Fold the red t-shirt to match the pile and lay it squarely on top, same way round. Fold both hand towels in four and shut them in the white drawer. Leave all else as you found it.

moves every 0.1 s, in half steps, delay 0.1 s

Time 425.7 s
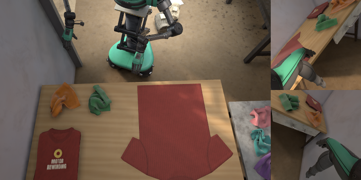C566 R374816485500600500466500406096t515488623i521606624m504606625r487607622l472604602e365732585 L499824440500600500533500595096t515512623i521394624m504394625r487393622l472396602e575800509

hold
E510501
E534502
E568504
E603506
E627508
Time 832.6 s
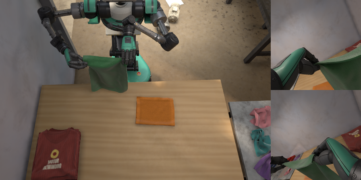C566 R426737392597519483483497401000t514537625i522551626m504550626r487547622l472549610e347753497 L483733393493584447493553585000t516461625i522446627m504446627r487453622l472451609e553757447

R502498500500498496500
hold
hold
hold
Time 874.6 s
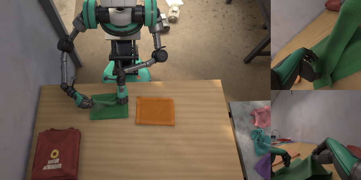C566 R425814361584551484520442421000t516540625i523553626m504551626r487547622l473549609e368798468 L472837377500600495489505599047t515483624i521422625m504422625r487421622l472420610e542801449

L500510500504500500500t500501500
L500504498
hold
L500500500
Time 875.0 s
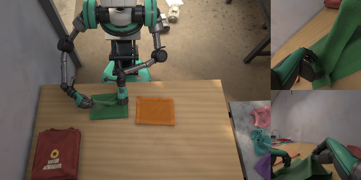C566 R425814361584551484520442421000t516540625i523553626m504551626r487547622l473549609e368798468 L472838377500600496489504599047t515484624i521422625m504422625r487421622l472420610e542801449

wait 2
Lt500499500r500505500l500504500
Lt500493500i500503500m500502500r500506500l500506500
Lt501488498i500506499m500503499
Lt501485497i500508499m500504499r500503500l500503500
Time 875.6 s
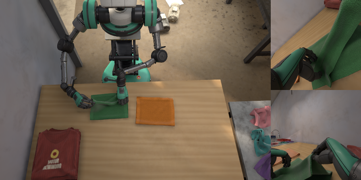C566 R425814361584551484520442421000t516540625i523553626m504551626r487547622l473549609e368798468 L472839377500600496489504599039t515478624i521425625m504424625r487427622l472425610e542801449

Lt501488497i500508499m500505499r500503500l500503500
Lt500492499m500505500r500504500l500504500
Lt500495500i500504500m500504500r500504500l500504500
Lt500496500i500504500m500504500r500504500l500504500
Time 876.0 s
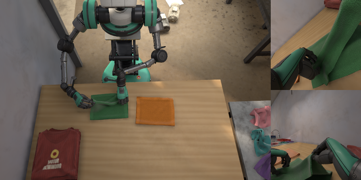C566 R425814361584551484520442421000t516540625i523553626m504551626r487547622l473549609e368798468 L472839377500600496489504599018t516465622i521434624m504430624r487432622l472430610e542801449

Lt500496499i500505499m500504500r500504500l500504500
Lt500496499i500505499m500504500r500504500l501504500
Lt500496500m500504500r500504500l501504500
Lt500497500i500503500
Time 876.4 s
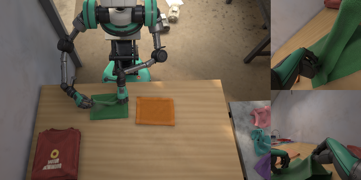C566 R425814361584551484520442421000t516540625i523553626m504551626r487547622l473549609e368798468 L472839377500600496489504599010t516461621i521438624m504435624r487436622l473434610e542801449

Lt500497500i500503500m500503500r500503500l500503500
Lt500496499i500504500m500503500r500503500l500503500
Lm500503500r500503500
Lt500495499i500504499m500503500r500503500l500503500
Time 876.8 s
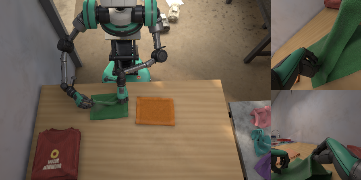C566 R425814361584551484520442421000t516540625i523553626m504551626r487547622l473549609e368798468 L472839377500600496489504599005t516460622i521440624m504438624r487440622l473438610e542801449

Li499504499
Li499505499m500502500r500502500l500502500
Lt500494498m500503499r500502500l500502500
Li500506498r500502500
Lm500503499
Ll500501500
hold
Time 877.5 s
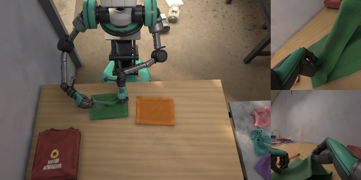C566 R425814361584551484520442421000t516540625i523553626m504551626r487547622l473549609e368798468 L472839377500600496489504599004t516459622i521441624m504440625r487444622l472442610e542801449

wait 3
R500498498 L500496500496500500500
R500496496 L502494500490500500500t500493498
R500494492502500500500 L502492498482500498500
R502492490 L504490496476500497500e516500504
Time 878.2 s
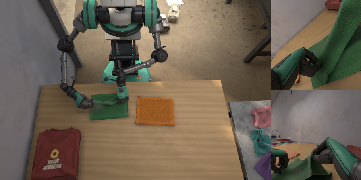C566 R425814360584551484520443421000t516540625i523553626m504551626r487547622l473549609e369797467 L472838376501599490489510599003t516459622i521440625m504440625r487444622l472442610e543801449

R502492486 L504490494474500497500i500507498m500503499r500501500
R502492484 L506490490474500497500l500501500
R500492484504502500500 L504492488476500497500
R500494484508506496500 L504492488476500497500
